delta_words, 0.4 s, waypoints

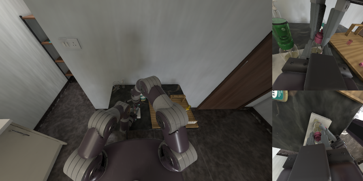R -2 756 450, 0 100 1, 52 1 -86, 25. L -3 795 451, 41 18 89, 91 0 -42, 39. Base. Head -6 49. Camera 888, 0 75 66, 100 0 0

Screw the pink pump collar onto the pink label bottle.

R left 2 down 1 near 1 cw 51 tipleft 1 close 10 L right 1 tipaway 0 close 10
